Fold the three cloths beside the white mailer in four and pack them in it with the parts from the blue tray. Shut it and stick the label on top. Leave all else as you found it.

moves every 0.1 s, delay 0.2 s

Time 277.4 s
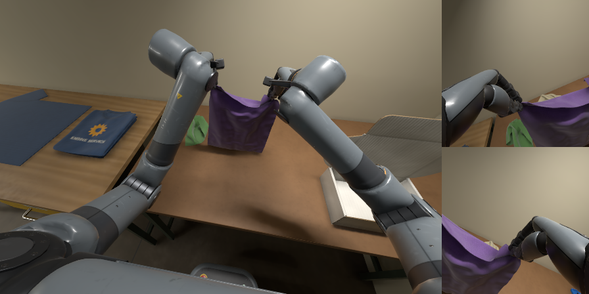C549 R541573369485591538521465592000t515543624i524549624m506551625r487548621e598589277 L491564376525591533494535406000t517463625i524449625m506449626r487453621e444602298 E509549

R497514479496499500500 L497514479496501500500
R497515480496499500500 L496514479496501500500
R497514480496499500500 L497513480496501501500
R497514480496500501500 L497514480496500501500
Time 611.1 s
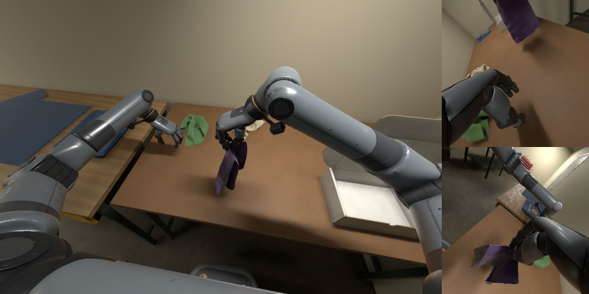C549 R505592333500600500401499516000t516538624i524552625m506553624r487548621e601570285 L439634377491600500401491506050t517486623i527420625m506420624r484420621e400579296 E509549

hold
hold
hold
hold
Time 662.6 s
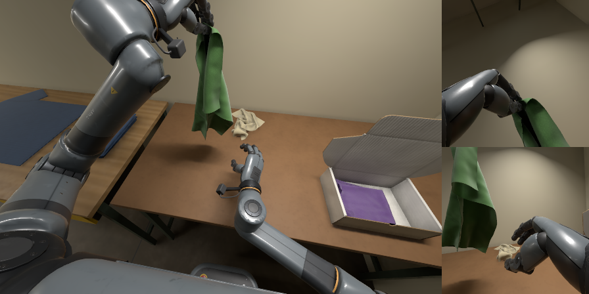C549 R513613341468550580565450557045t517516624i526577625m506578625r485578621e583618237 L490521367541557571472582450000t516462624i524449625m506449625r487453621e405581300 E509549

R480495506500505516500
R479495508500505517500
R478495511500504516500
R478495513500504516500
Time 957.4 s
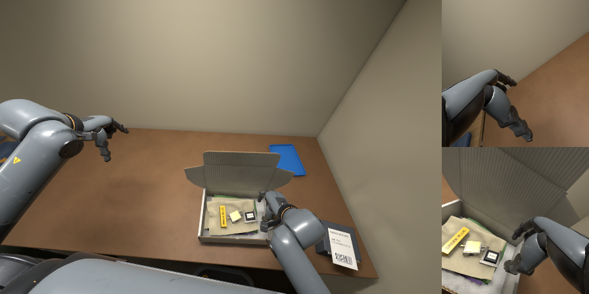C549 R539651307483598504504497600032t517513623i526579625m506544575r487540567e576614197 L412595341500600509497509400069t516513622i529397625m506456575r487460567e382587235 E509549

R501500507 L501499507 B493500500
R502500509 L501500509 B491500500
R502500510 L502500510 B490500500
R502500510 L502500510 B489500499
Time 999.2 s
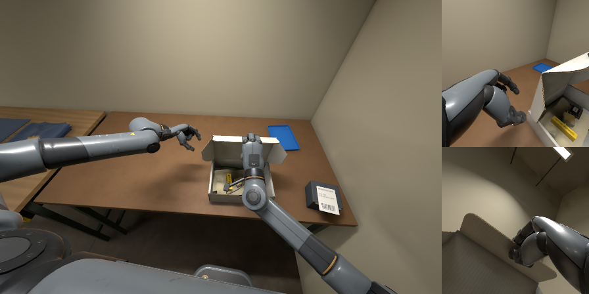C549 R523610356503536593501407536000t517537623i524551624m506552624r487552622e585617241 L469627371556583490471508405026t517483624i526425625m506456575r487460567e385557287 E509549

R501514501506500500500
R501514501507501500500
R501514501507501500500
R501514500507500500500
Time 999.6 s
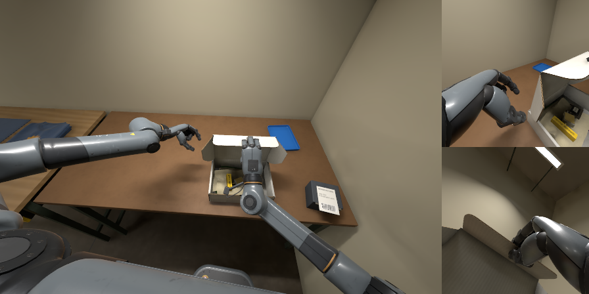C549 R523614355504524597501403524000t517537623i524551624m506552624r487551621e586616243 L469627371556583490471508405026t517483624i526425625m506456575r487460567e384557287 E509549

R501513500507500500500
R501513501507500500500
R501513502506500500500
R501513502505500500500
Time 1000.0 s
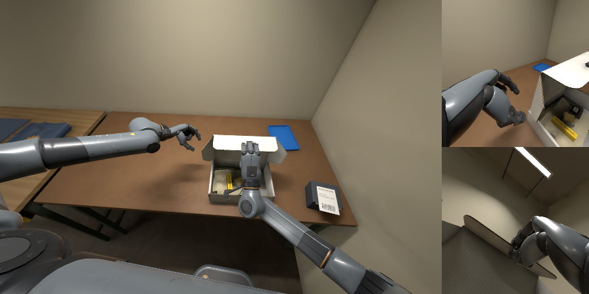C549 R523618355503513599501401513000t517536623i524551624m506552623r487550621e585616246 L469627371556583490471508405026t517483624i526425625m506456575r487460567e384557286 E509549

R501513502504500500500
R501513502504500500500
R501514503503500500500
R501514504502500500500
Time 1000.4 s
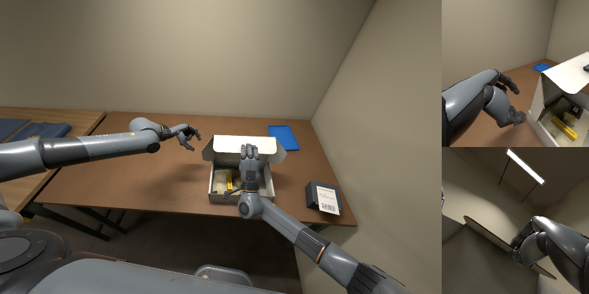C549 R523621355503504600500400504000t517536623i524552625m506553624r487551621e583616250 L469627371556583490471508405026t517483624i526425625m506456575r487460567e384557287 E509549

R501512505
R501511505499500501500
hold
R501508503t501513496m500493496
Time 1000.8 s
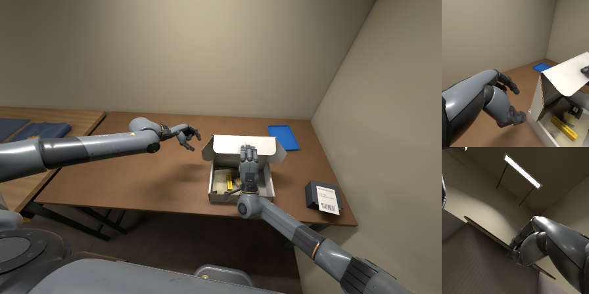C549 R522623356503500600500400500002t518536623i524553625m506555624r487552622e581616252 L469627371556583490471508405026t517483624i526425625m506456575r487460567e384557287 E509549

hold
hold
hold
R501505502496499500500t501507498i500494498m500496498r500496498
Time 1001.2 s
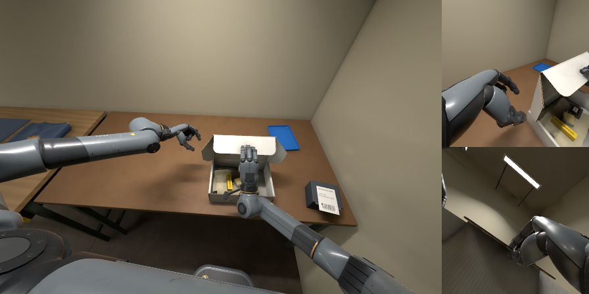C549 R523623356503500600501400500002t517535623i524553625m506555624r487552622e581616253 L469627371556583490471508405026t517483624i526425625m506456575r487460567e385557287 E509549

R501503501495499500500t500501500i500499500m500499500r500499500
R501501500494500501500t500499500i500501500m500501500r500501500
R501498499493500501500t500498500i500501500m500502500r500502500
R501495497493500500500t500498500i500502500m500502500r500502499
R500493497494500500500t500497500i500502500m500503500r500502499
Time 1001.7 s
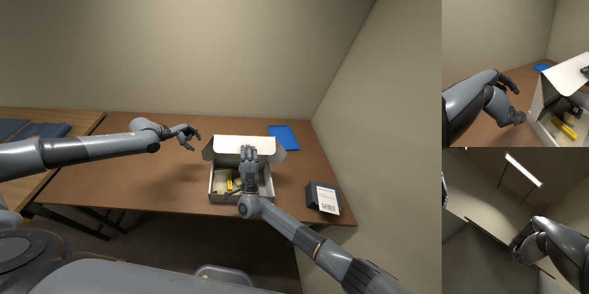C549 R522623355503506600501400506007t517533624i524556626m506557625r487555623e583616249 L469627371556583490471508405026t517483624i526425625m506456575r487460567e384557286 E509549

R501494497494500500500t500492500i501511500m500508500r499509499
R500494497495500500500t500487500i502517498m500512499r498522500
R500495498496500500500t500485500i502521497m500518499r498518498
R500496499497500500500t499491500i501513498m500515498r499512498
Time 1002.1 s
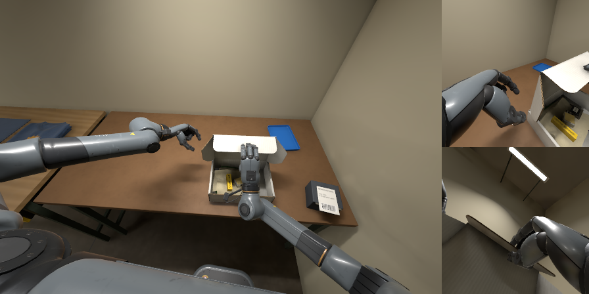C549 R523620354503514599500401514019t517528624i525564626m506563625r486562622e585616246 L469627371556583490471508405026t517483624i526425625m506456575r487460567e384557286 E509549

Rt499497500i500504500m500513498r500503499
Ri500498501m500506499
Ri500497501m500497501r500498501
Rm500494502
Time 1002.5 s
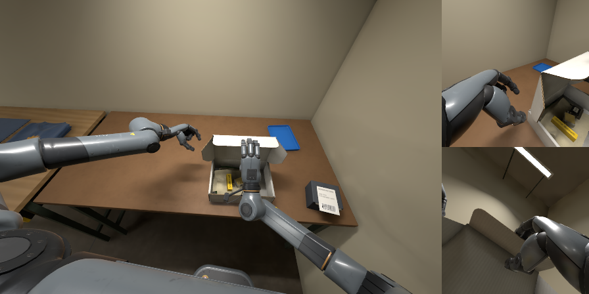C549 R522619353503517598500402517048t517517624i527579624m506583623r485579620e586616245 L469627371556583490471508405026t517483624i526425625m506456575r487460567e384557286 E509549

R500500499499500500500i500497500m500494501
R500496492496500500500r500498500
R501492485492500501500
R501487476488500501500i500498500
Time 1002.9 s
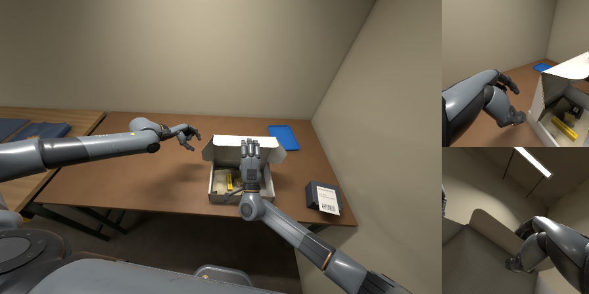C549 R522619352503518598500402518044t517517624i526577625m506578624r485577621e587616243 L469627371556583490471508405026t517483624i526425625m506456575r487460567e384557286 E509549

R501484471485500500500
R502486474484500501500r500501500
R503489481484500501500i500501500
R503494489484501503500
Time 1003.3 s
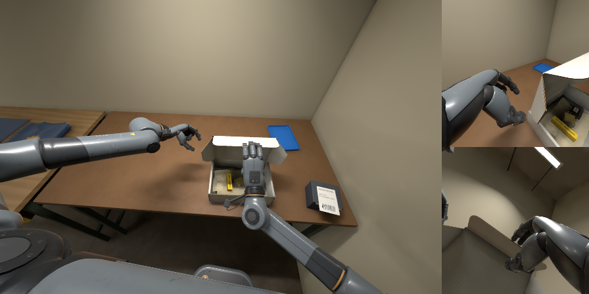C549 R523614342502538593501407538042t516517624i526575625m506577624r485576621e589616229 L469627371556583490471508405026t517483624i526425625m506456575r487460567e384557286 E509549

R503497494484503504500e480508479
R504499496484504505500
R505499496484504505500
R507499497485503505500
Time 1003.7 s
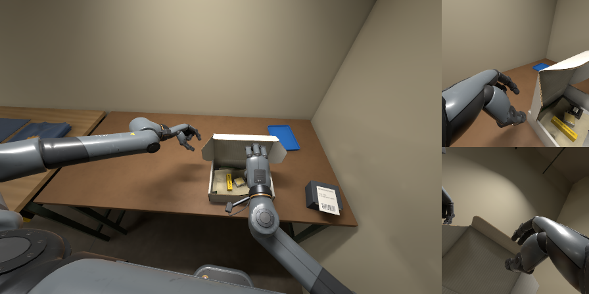C549 R524613337502559581506420559043t516517624i526576625m506577624r485577621e582619220 L469627371556583490471508405026t517483624i526425625m506456575r487460567e384557286 E509549

R508500498485503505500
R509501499484504505500
R509501500484504505500
R510501500484503505500
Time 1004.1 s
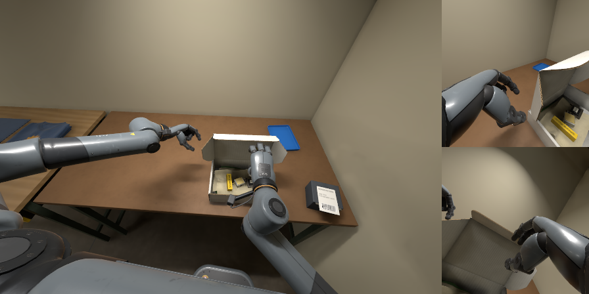C549 R527613336500576565515436575043t516517624i526576625m506577624r485577621e576621220 L469627371556583490471508405026t517483624i526425625m506456575r487460567e384557286 E509549

R512502500484503506500
R517503501485502507500
R522506502486501509500
R531510502487501510500e508498503
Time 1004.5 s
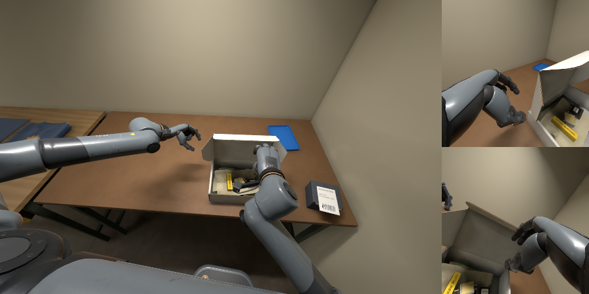C549 R533615335493590542524460589043t516517624i526576625m506577624r485577621e573622225 L469627371556583490471508405026t517483624i526425625m506456575r487460567e385557286 E509549

R539513503487500511500
R544514503488500511500
R546516504488500511500
R544515506490498511500
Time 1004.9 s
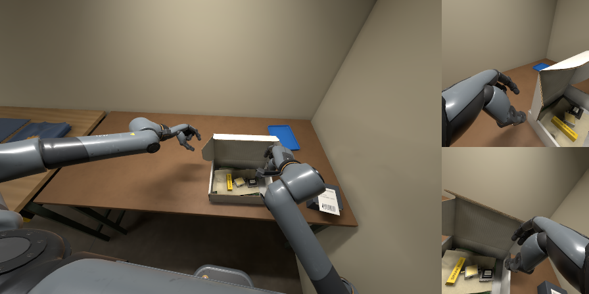C549 R548620336479595524528483594043t516517624i526576625m506577624r485577621e577621225 L469627371556583490471508405026t517483624i526425625m506456575r487460567e384557286 E509549

R542513509492495511500
R542512514495492510500
R542511520498489510500
R538509525500487510500
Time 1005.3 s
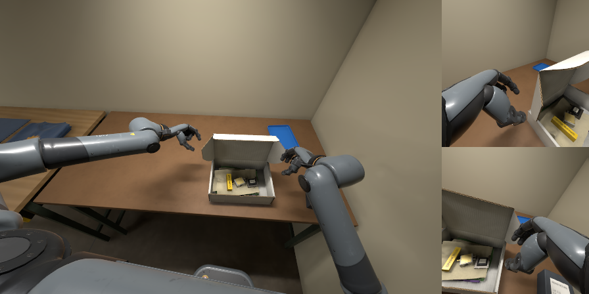C549 R566627339462592510523499597043t516517624i526576625m506577624r485577621e585618228 L469627371556583490471508405026t517483624i526425625m506456575r487460567e384557286 E509549

R532507529501487510500
R520504530502487508500
R508501529503486506500
R502497528504485504500
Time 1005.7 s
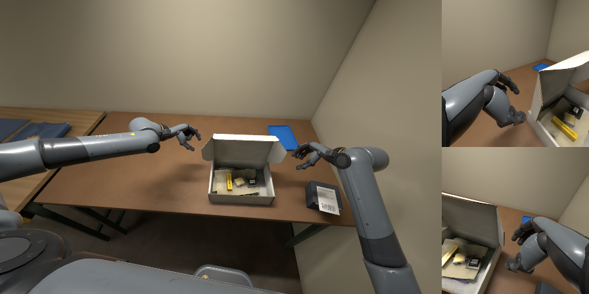C549 R578629349450586502505501600043t516517624i526576625m506577624r485577621e593613240 L469627371556583490471508405026t517483624i526425625m506456575r487460567e384557286 E509549

R499495528505485503500
R497494523504488502500
R498495517503492501500
R499497508502496500500
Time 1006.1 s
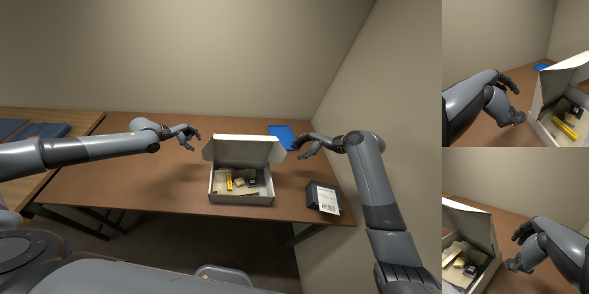C549 R579628361444583495483494598043t516517624i526576625m506577624r485577621e595607256 L469627371556583490471508405026t517483624i526425625m506456575r487460567e384557286 E509549

R499498502
R499499499500500500500
hold
hold
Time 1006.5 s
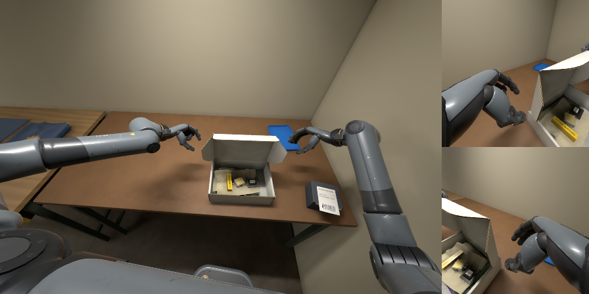C549 R578627364444583494477492597043t516517624i526576625m506577624r485577621e595605258 L469627371556583490471508405026t517483624i526425625m506456575r487460567e384557286 E509549

R498501501 L502500501
R495501502 L504499502
R491500503499500500500 L506499502499500500500
R488500503 L509498503
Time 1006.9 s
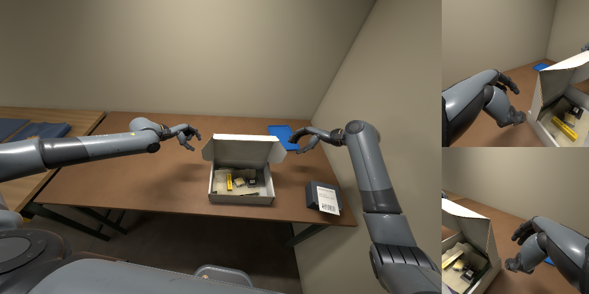C549 R578627365444583493478493597043t516517624i526576625m506577624r485577621e595605259 L470627371556583490471508405026t517483624i526425625m506456575r487460567e385558286 E509549

R487500503499499500500 L510499503499500501500
R488500503 L510499502
R488500502499500500500 L511499501499500500500
R488500501 L511499501
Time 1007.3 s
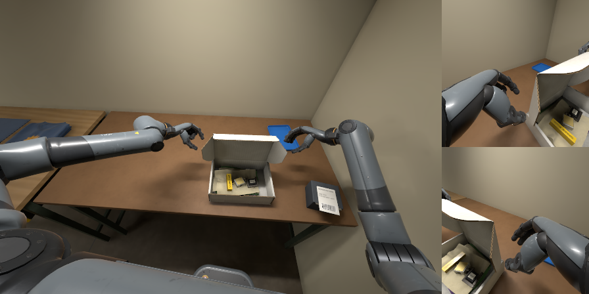C549 R573627366444583492477494597043t516517624i526576625m506577624r485577621e593606260 L474626372555583489471507405026t517483624i526425625m506456575r487460567e386560289 E509549

R487500500 L512499500
R487500500 L512500499
R487500500 L512500499
R487500501 L513499500
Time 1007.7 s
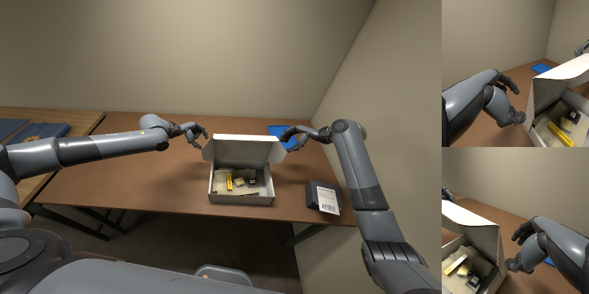C549 R567627366444583491477495597043t516517624i526576625m506577624r485577621e592607260 L479626372555583488471506405026t517483624i526425625m506456575r487460567e388562290 E509549

R488500501 L513500499
R488499500 L513500499
R487500500t501499500 L513500499
R487500500 L513499499
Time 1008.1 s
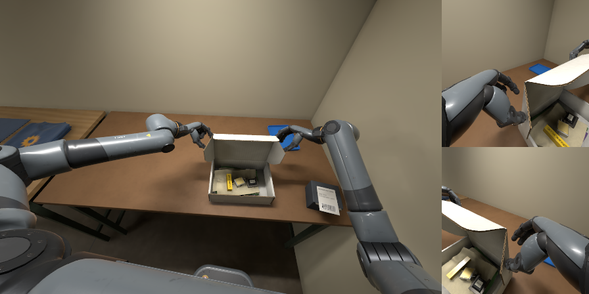C549 R561627367444583491477495597043t516517624i526576625m506577624r485577621e590608260 L485626372555583488471506405026t516483624i526425625m506456575r487460567e390566292 E509549

R489500500t502500500 L511500499
R492500500 L508500500
hold
Lt502498500
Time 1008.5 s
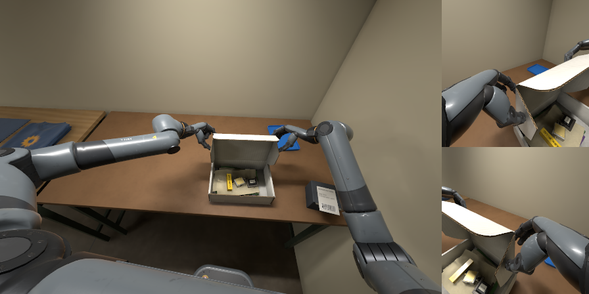C549 R557627367444583491477495597044t516516624i526576625m506577624r485577621e588608261 L489626372555583488471506405027t516484624i526425625m506456575r487460567e392569293 E509549

Rt502502500
hold
hold
R499500498501500500500t503502500 L501500498501499500500
R499501495502500500500 L501500495502499500500t502497499
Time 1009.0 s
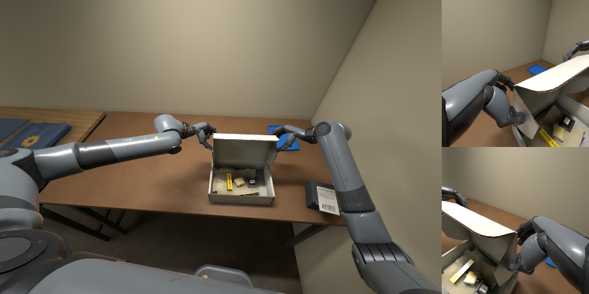C549 R557627367444583491477495597043t516517624i526576625m506577624r485577621e588609261 L489626372555583488471506405027t516484624i526425625m506456575r487460567e392569293 E509549

R499501492504501500500 L501501491504500500500
R499502489505501500500t502501499 L501502489505500500500t502498500
R498502488506500500500 L502502488506499500500
R499502488506500500500 L501502488506499499500
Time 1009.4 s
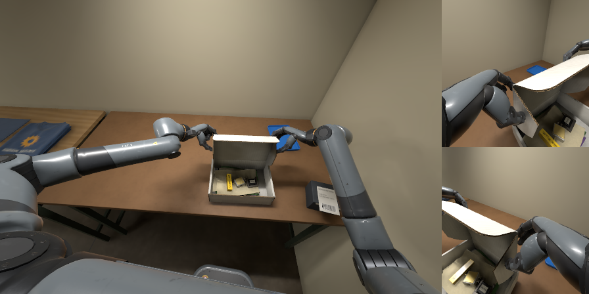C549 R556628364444583496477490597042t517518623i526576625m506577624r485577621e588611255 L489627369555583492471510405025t517482623i526425625m506456575r487460567e390572289 E509549

R499503489506500500500t501499500 L501503488506500499500t502500500
R499504489506500500500 L501504489506500499500
R499505489506500500500t501499501 L501504489507500499500t502501500
R500505489507500500500 L500504489507500499500t502501501e498516483
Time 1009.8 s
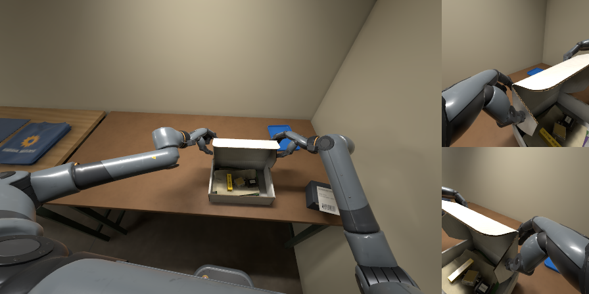C549 R556629359445583505477479595042t518518623i526576625m506577624r485577621e588614248 L490628364555583501472520406024t517481623i526425625m506456575r487460567e389579283 E509549

R500505489507500500500 L501505488507500499500t502502501
R499506489506500500500t500499501 L501506489506500500500
R499506489506500500500 L500506489506500500500
R500506489507500500500 L500506490507500499500
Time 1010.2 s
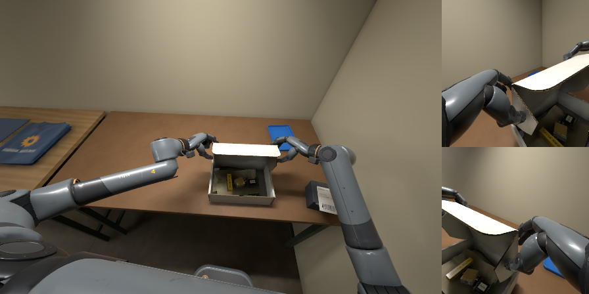C549 R556631355445582512477471593043t517517624i526577625m506577624r485577621e586616241 L490630361555583509471529409026t517483624i526425625m506456575r487460567e389586276 E509549

R500507490507500499500 L501506490507500499500t501501500
R499507490506500499500 L500506490507499500500
R499507490506501500500t501501500i500498500 L501507490507499500500
R500507491506501500500t501501499 L501507491506500499500
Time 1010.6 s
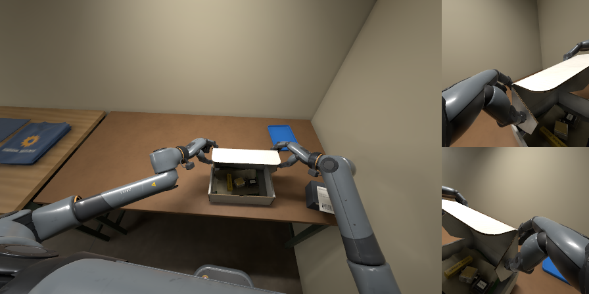C549 R556633351446581520476462590044t517516624i526578625m506577624r485577621e584618233 L489632357556581517472538412026t517483624i526425625m506456575r487460567e390594267 E509549

R500506493505500500500 L500506492505500499500
R500505495504500500500 L500505494504500500500t501500500
R500503497i500497499 L500503497
hold
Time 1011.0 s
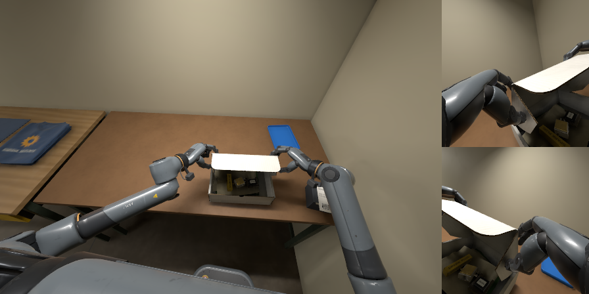C549 R556636349446579527477455586044t517517623i526578625m506577624r485577621e583619228 L489634354556580523472545415027t517484624i526424625m506456575r487460567e393600259 E509549

L500501500
Lt501499500
Ri500497500
hold
hold
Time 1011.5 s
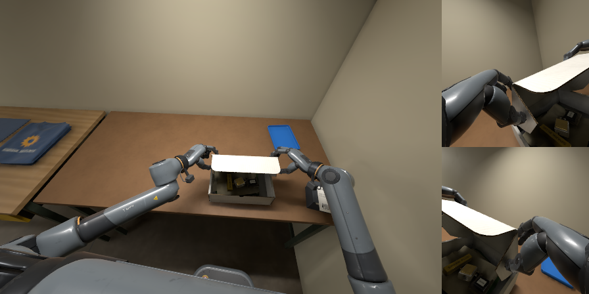C549 R556636348446579527477455586044t517516623i526577624m506577624r485577621e582619227 L489635353556580523472545415027t517484624i526424625m506456575r487460567e393600259 E509549

R499502498501500500500i500496500 L501502498501500500500
R499504496502500500500 L501504496502500499500
R500507493503500500500t501502501 L501506494504500499500t500499499
R500508492504500500500 L502507493505500500500
R500509492505500500500 L501508493505500500500
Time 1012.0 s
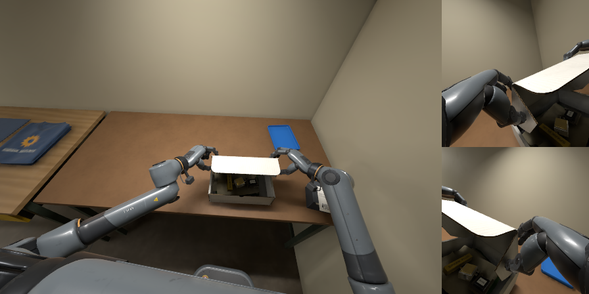C549 R556637347446579529477452585044t517516623i526576625m506577624r485577621e582619225 L489636352556578526472548417027t517484624i526424625m506456575r487460567e394603255 E509549

R500510492505500500500 L501509493505500499500t501498500
R500511492506500500500 L501509493506500499500
R499511493506499500500 L500509493506500500500
R500512493506499500500 L500510494507499500500t501497501
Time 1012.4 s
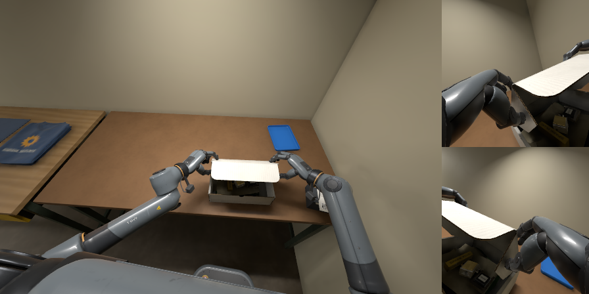C549 R556640344446576535477447581043t517517624i526577625m506577624r485577621e580619220 L489639349557576531472553420027t516484623i526424625m506456575r487460567e400608247 E509549

R500512493506500499500t501502499 L500510494507499499500
R501512493506500499500 L499510494507500499500
R501512494506500500500 L499510495507500500500t502497500
R502512495507500500500 L499511496506500500500
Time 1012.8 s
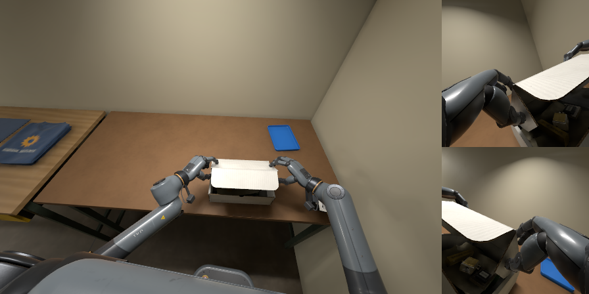C549 R556645341446573542476438575043t517518624i526577625m506577624r485577621e578620217 L489644346557572539472562427027t516483624i526425625m506456575r487460567e408613237 E509549

R503512495506500500500 L499510496506500499500
R502510496505500500500i500495500 L499508496505500499500
R503508497503501499500 L498507497504499500500
R503505499502501499500t500500501
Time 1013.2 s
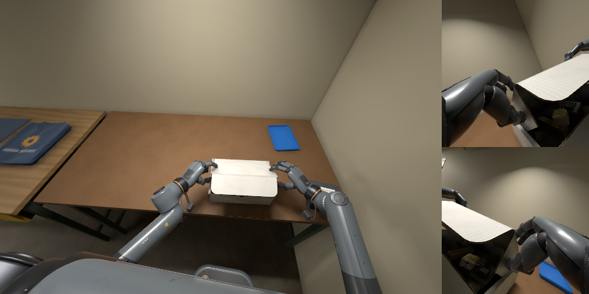C549 R556649339445569548476432569042t517518623i526577625m506577624r485577621e575620215 L488648345557569545472568432026t517483624i526425625m506456575r487460567e415616230 E509549

Rt500499500
R501501500i500495499
hold
hold
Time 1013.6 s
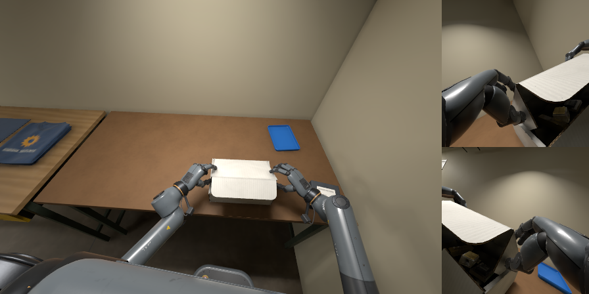C549 R557650339446567551476430568042t517518623i526577625m506577624r485577621e574620215 L488649344557568547472569433026t517483624i526425625m506456575r487460567e417617229 E509549

hold
Lt501499499
hold
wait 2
L501500500500501502500t501499500
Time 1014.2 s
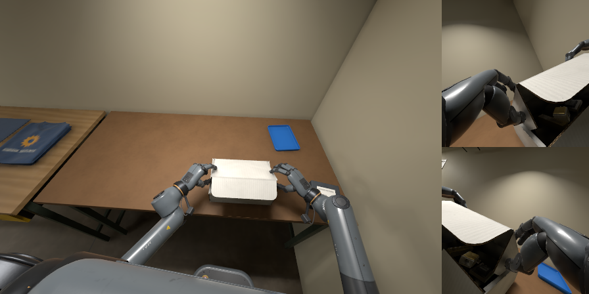C549 R557650339446567551476430568042t517517623i526576625m506577624r485577621e574620214 L488649344557568547472569433026t517483623i526425625m506456575r487460567e417617229 E509549

Ri500497499 L501500500500503504500
L501500500500504506500
L502500500500505508500
L502499500501506509500
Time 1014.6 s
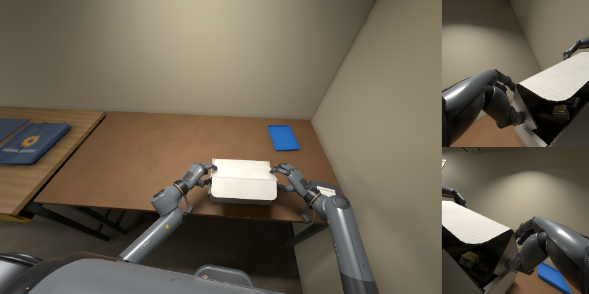C549 R557650339446567551476430568042t517517623i526575624m506577624r485577621e574620215 L488649344555571545466568435026t517483623i526424625m506456575r487460567e413615232 E509549

Ri500498500 L502499500501506509500t500499501
L501500500500504508500t500500501
L501500500500503506500t499501500
hold
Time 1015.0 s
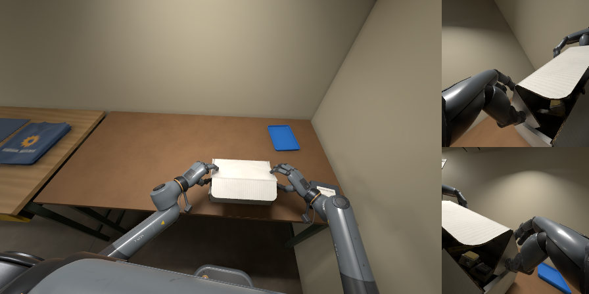C549 R557650339446568551476430568042t517517623i526575624m506577624r485577621e574620214 L488649344548577542453563438025t518482624i526424625m506456575r487460567e404611239 E509549

Ri500499500
Ri500500501 L500501499
hold
hold
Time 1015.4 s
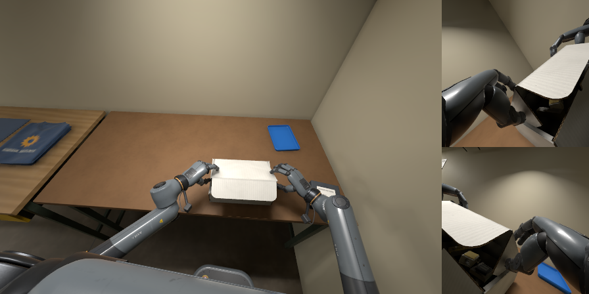C549 R557650339446568551476430568042t517517623i526575624m506577624r485577621e574620214 L488649344547578541451562439027t517483623i526423625m506456575r487460567e402610241 E509549

Li500502500
R501499500t500497500i500503500m500502500r500502500 Li500503500
R505494500t499491501i501510500m500508501r499508500
R509488500499500500500t500490500i501512499m500510500r499510500
R508481500496502498500t500492500
R504475499494506496500i500503500 Li500504500
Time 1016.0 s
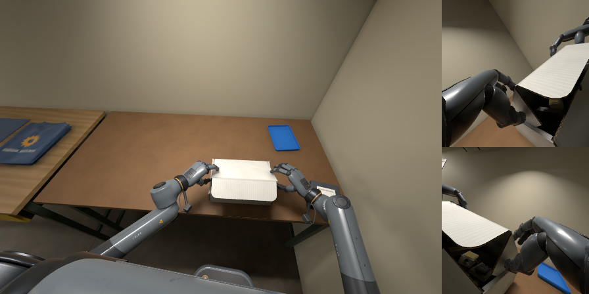C549 R558648339446568550476431568053t517512624i527582625m506582625r484582621e575620214 L488649344547578541451562439027t517483623i526423625m506456575r487460567e403610241 E509549

R499473496491508494500m500501500 L500500500
R496473494490509493500
R494476493490510492500
R493480493490511492500
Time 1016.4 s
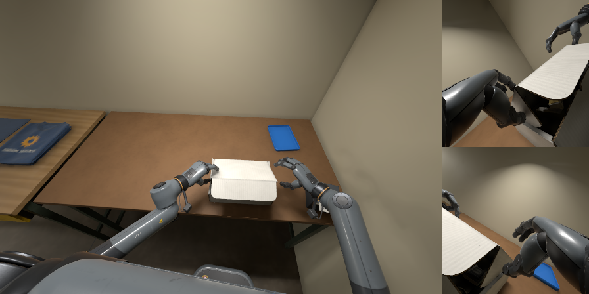C549 R560639338456577546478440577064t517506624i527587625m506587624r484587621e578618209 L488649344547578541451562439026t517483623i526424625m506456575r487460567e402610241 E509549

R489484492489510492500
R483486492490509493500e474505502
R473489491490509493500e482503501
R466490490491509493500e490502503
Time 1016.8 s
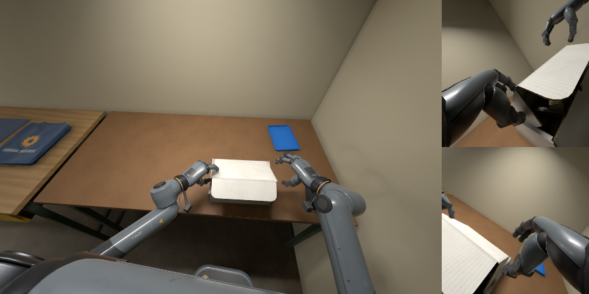C549 R555630334473588538485457589064t517506624i527587625m506587624r484587621e567621209 L488649344547578541451562439026t517483623i526424625m506456575r487460567e403610241 E509549

R461491491491508493500e494504508
R459492492491508493500e497504515
R460496495491508494500e501504522
R462499497492507494500e505504529
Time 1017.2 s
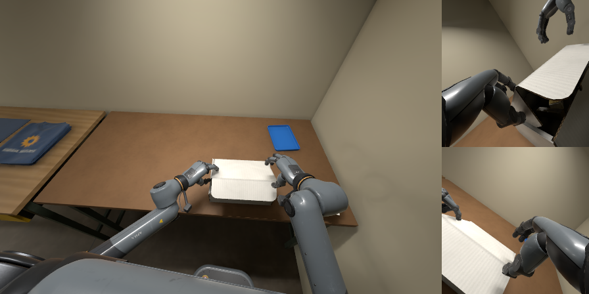C549 R542627330485594529492469595064t517506624i527587625m506587624r484587621e563622212 L488649344547578541451562439026t517483623i526424625m506456575r487460567e402610241 E509549

R463506499493506495500e507503531
R465514500493505496500e508502530
R474521500494504497500e508500523
R484524501496503497500e503500512 Li500503499
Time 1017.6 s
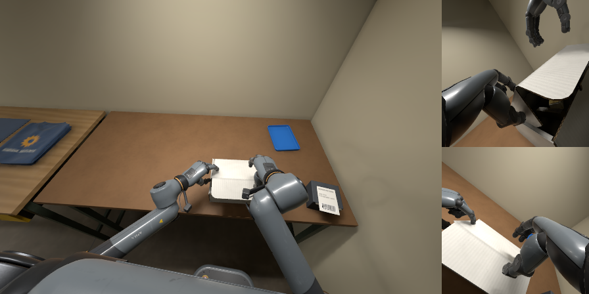C549 R526628328496598519501481598064t517506624i527587625m506587624r484587621e566623224 L488649344547578541451562439026t517483623i526424625m506456575r487460567e403610241 E509549

R493523502498502498500e500500502
R498519502
R500511501
hold
